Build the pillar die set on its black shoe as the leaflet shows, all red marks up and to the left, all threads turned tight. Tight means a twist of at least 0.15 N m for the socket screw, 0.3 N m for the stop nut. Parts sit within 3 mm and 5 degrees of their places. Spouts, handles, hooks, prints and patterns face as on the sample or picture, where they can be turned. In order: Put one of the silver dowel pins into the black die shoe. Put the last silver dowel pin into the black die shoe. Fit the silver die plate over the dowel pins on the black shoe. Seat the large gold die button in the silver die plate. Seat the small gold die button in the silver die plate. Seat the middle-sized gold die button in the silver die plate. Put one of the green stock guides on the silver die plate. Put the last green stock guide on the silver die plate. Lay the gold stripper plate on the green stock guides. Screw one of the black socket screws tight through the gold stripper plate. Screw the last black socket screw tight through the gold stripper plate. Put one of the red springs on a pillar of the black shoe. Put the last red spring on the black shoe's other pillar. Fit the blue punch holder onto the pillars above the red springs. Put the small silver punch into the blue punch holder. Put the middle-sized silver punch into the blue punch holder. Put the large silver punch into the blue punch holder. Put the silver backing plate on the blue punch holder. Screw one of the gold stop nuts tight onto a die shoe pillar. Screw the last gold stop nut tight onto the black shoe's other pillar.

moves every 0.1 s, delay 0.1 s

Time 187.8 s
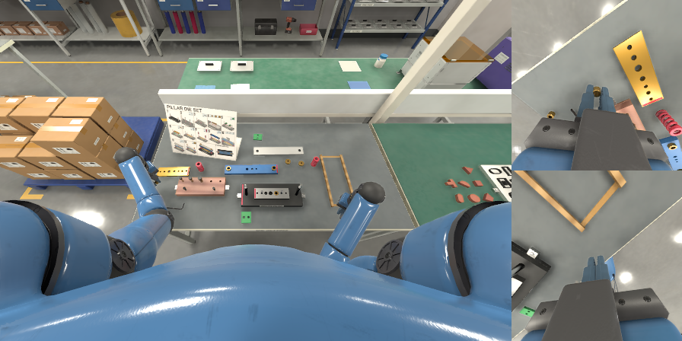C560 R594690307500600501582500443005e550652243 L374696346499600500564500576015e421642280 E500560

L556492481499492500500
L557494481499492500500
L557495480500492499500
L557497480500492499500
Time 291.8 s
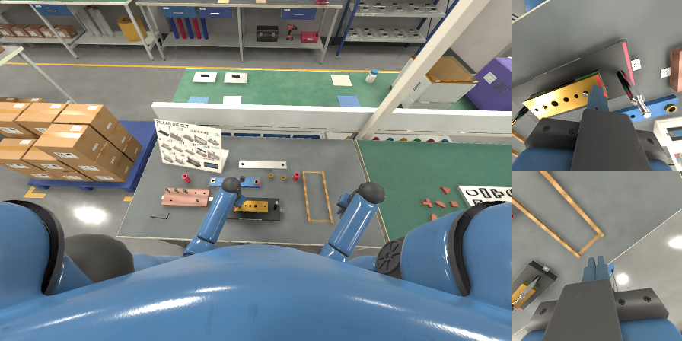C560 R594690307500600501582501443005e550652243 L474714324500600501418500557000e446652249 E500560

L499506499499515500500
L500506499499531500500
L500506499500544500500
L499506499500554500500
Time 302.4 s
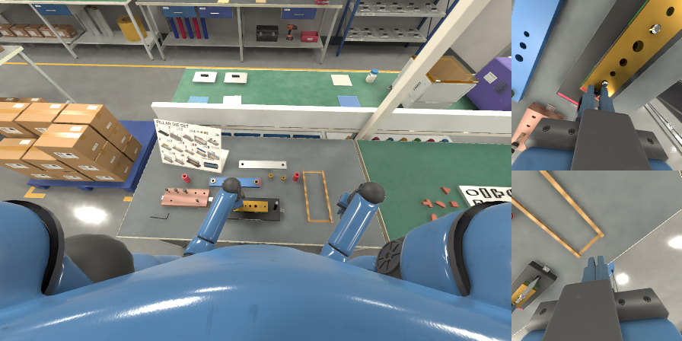C560 R594690307500600501582500443005e550652243 L474716323500600500543500410011e446652249 E500560

hold
hold
L500500500500510500500
L500500500500520500500
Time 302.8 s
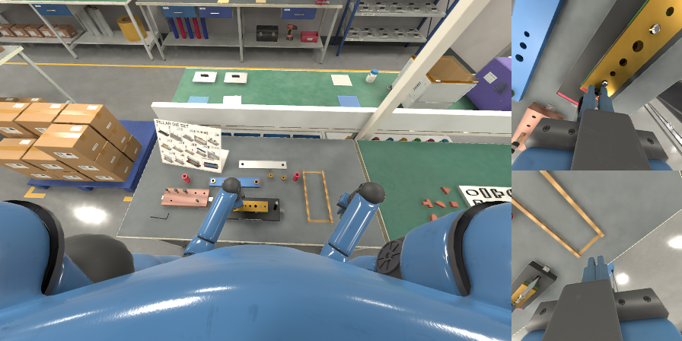C560 R594690307500600501582500443005e550652243 L474716323500600500537500407010e446652249 E500560

L500500500500526500500
L500500500500528500500
L500500500500518500500
L500500500500506500500
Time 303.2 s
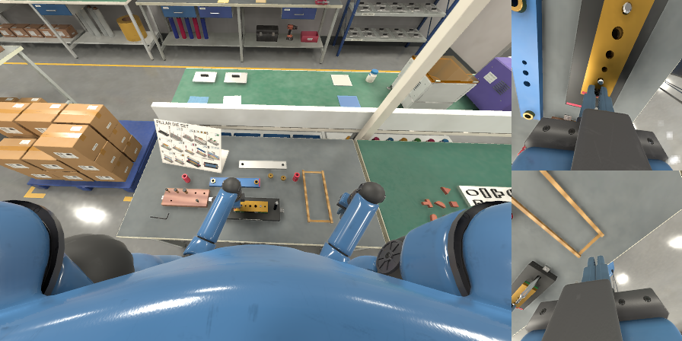C560 R594690307500600501582500443005e550652243 L474716323500600500505500400010e446652249 E500560

hold
hold
L500500500500512500500
L500500500500522500500
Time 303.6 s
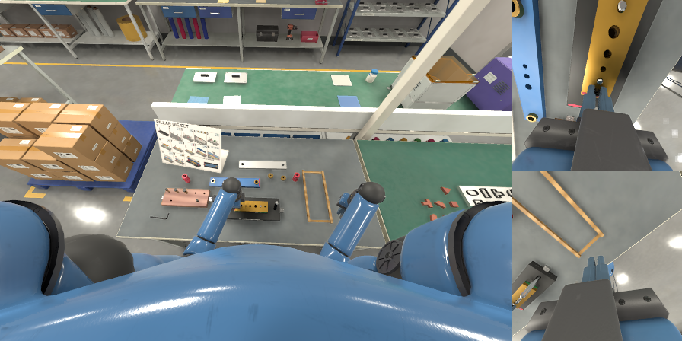C560 R594690307500600501582500443005e550652243 L474716323500600500500500400010e446652249 E500560

L500500500500516500500
hold
hold
L500500500500501500514
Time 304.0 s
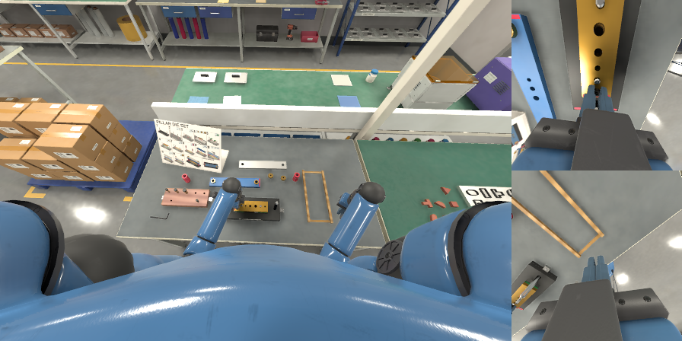C560 R594690307500600501582500443005e550652243 L474716323500600500482500402010e446652249 E500560

hold
hold
hold
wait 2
L500492500
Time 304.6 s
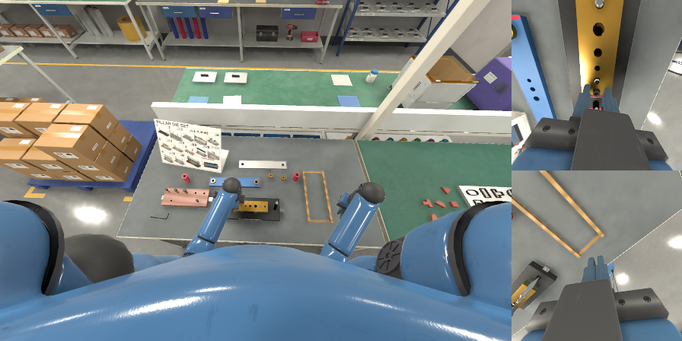C560 R594690307500600501582500443005e550652243 L474716323500600500481500402024e446652249 E500560

L499483500500498500503
L498472500500489500500
L496464500500479500500
L492463501500474500500
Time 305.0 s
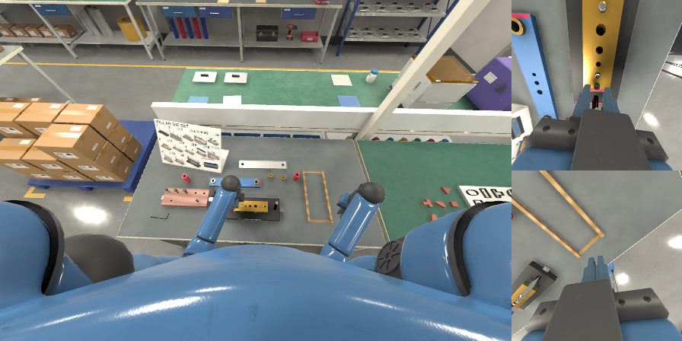C560 R594690307500600501582500443005e550652243 L474706323500600500493500400027e446652248 E500560

L487466502500473500500
L480472503499473500500
L474478504499474500500
L468486505500473500500
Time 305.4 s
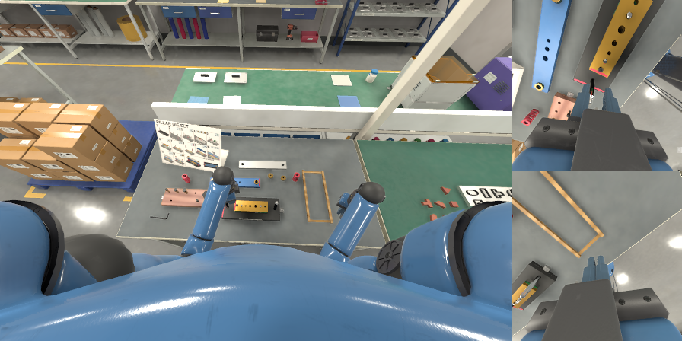C560 R594690307500600501582501443005e550652243 L468694324500600500528500404027e446652249 E500560

L462492506500471500500
L457499506500468501500
L454504507500466501500
L450510508500463501500
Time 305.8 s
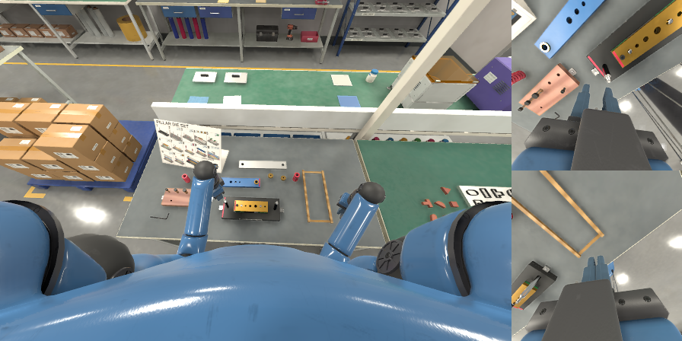C560 R594690307500600501582501443005e550652243 L452690326500600500568500426027e445652250 E500560

L448515508500460501500
L452520507500461500500
L458523506500465501500
L468526505500469501500
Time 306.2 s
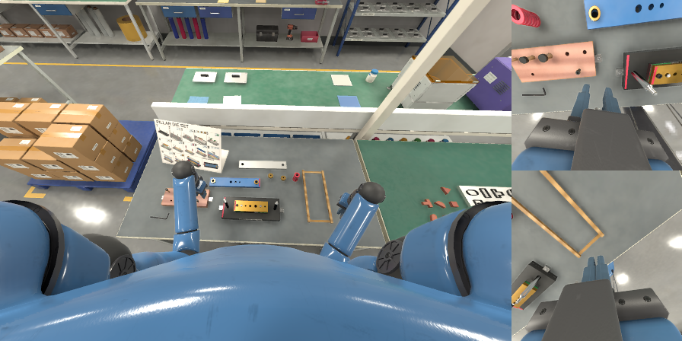C560 R594690307500600501582501443005e550652243 L428697330501600500598499483027e444652253 E500560

L478527503500474501500
L488524502500480501500
L495518501501486501500
L499509500501493500500
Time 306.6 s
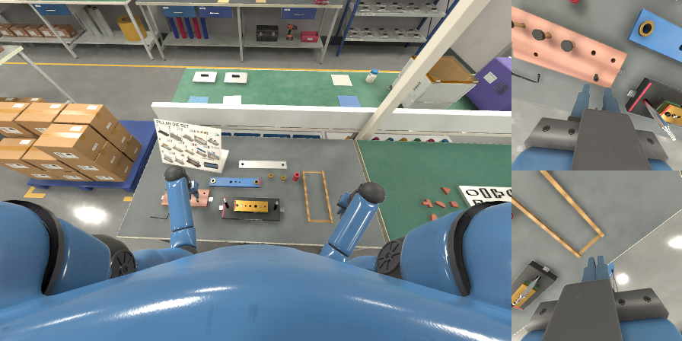C560 R594690307500600501582500443005e550652243 L419708331500600499598500519027e443652255 E500560

L500503499500498500500
L500500500
hold
hold
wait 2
